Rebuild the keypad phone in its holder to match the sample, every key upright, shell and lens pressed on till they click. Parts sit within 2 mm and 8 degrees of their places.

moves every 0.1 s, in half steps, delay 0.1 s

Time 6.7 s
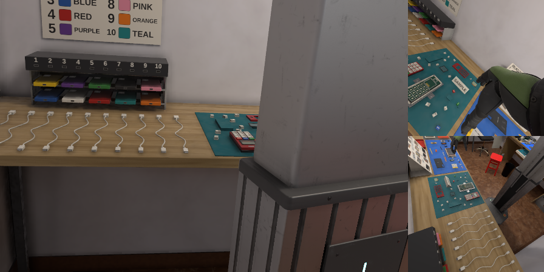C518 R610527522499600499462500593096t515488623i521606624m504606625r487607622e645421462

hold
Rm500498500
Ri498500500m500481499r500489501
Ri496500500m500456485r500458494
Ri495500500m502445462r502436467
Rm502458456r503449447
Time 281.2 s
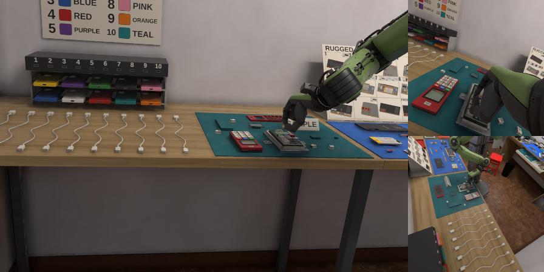C518 R562576506468593520489476596001t517534606i518556608m506545564r490543557e622523529

hold
hold
R502502498
R515512494497500495500
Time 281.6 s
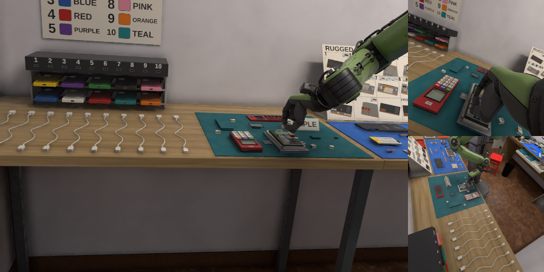C518 R561576505468593520489476596001t517534606i518556608m506545564r490543557e622524529

R528524490495502491500
R530526490493502491500
R524520491495502493500
R515510494
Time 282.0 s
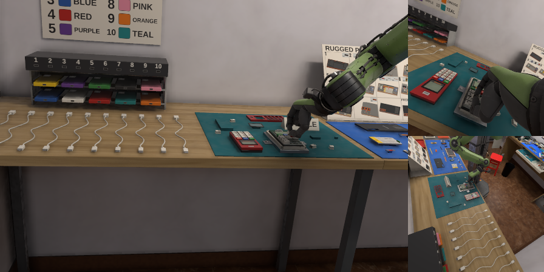C518 R566580504473595517489479597001t517534606i518556608m506545564r490543557e625526528

hold
hold
hold
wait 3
R498506500500500498500
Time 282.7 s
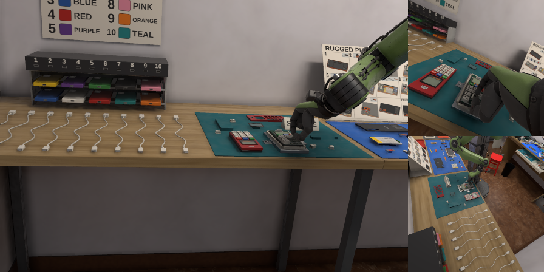C518 R568581503474595516489481597001t517534606i518556608m506545564r490543557e626527527

R496512497499500494500
R496514497499500492500
R498512498501500492500
R498510500
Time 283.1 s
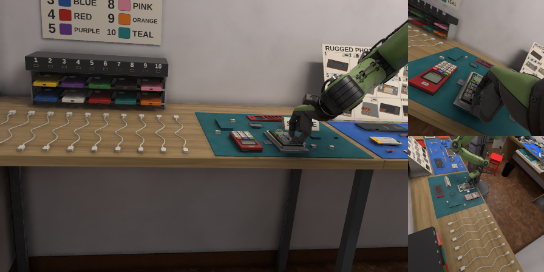C518 R567584503479596516488481598001t517534606i518556608m506545564r490543557e627530525

R500508500498500498500
hold
hold
R500500498
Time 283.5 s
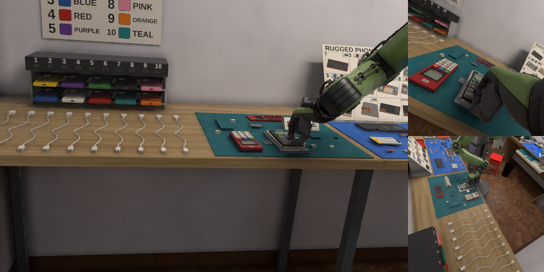C518 R567585503480597516488482598001t517534606i518556608m506545564r490543557e627531524

R503500496
hold
hold
Rt499504498i501495497
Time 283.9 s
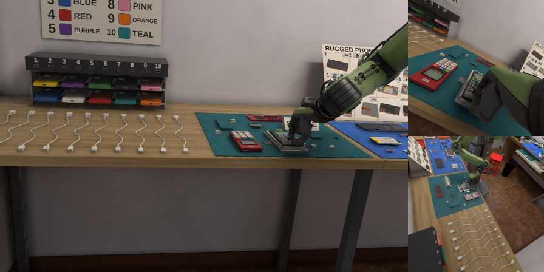C518 R568585502480597515488482598001t517535606i518557608m506545564r490543557e627531524

hold
Rt500503499i501496498
Rt500501500i500498500
Rt500499500i500501500
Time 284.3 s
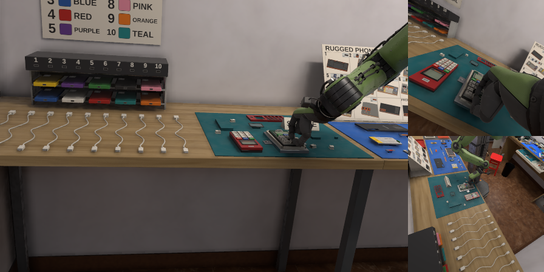C518 R568585502480597515488482598001t517535606i519557608m506545564r490543557e627531524

Rt500497500i499502500
Rt500496500i499504500
Rt500496500i499504500
Rt500498500i499504499m500499504r500499504
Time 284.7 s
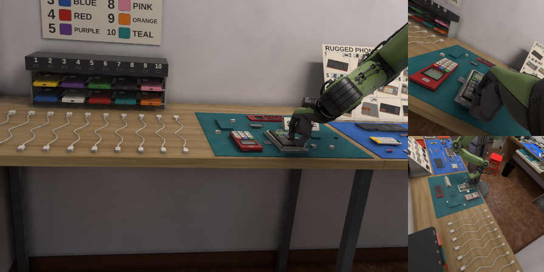C518 R568585502480597515488482598005t517532606i518560609m506545564r490543557e627531524

Ri500503499m500500506r500498506
Rm500500506r500498506
Rm500500506r500499505
Rm500500502
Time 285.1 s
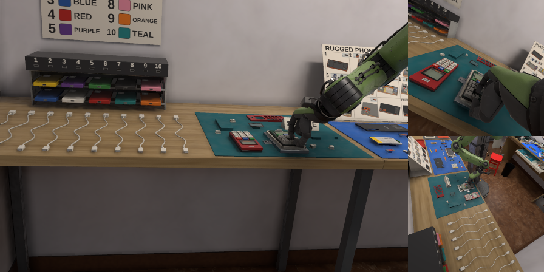C518 R568585502480597515488482598008t517531606i518564608m506544570r490540563e627531524

Ri500499500m500500502
Rm500500502r500500501
R500498500m500500502
R500490500e500490500
R500474500e500474500
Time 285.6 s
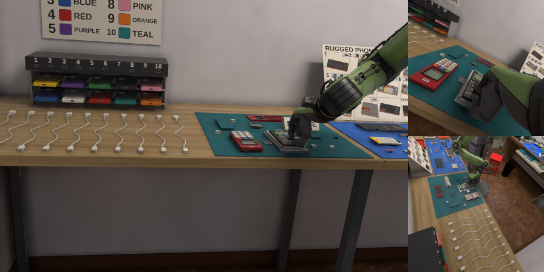C518 R568585502480597515488482598007t517531606i518563608m506544574r490540566e627531524

R500458500e500460500
R500448500e498454502
R500444500e496452501
R500448500e498454502
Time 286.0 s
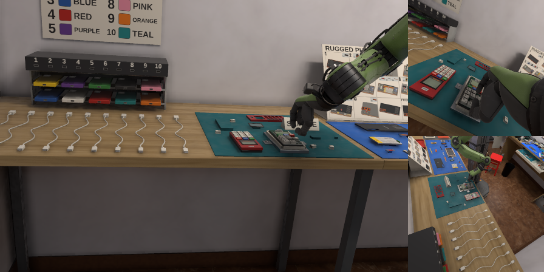C518 R568575502480597516488482598007t517531606i518563608m506544574r490540566e627524524

R500456502e500456500
R500470502e504462499
hold
hold
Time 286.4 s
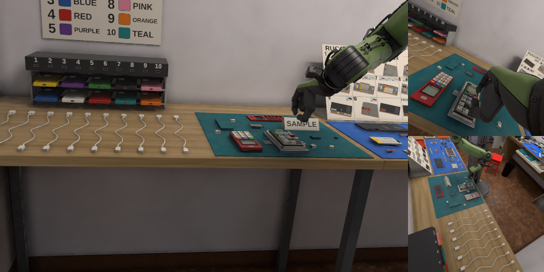C518 R568567502480597515488482598007t517531606i518563608m506544574r490540566e627514524

R500500498
hold
hold
R531516509498504502500t500497500i499503500
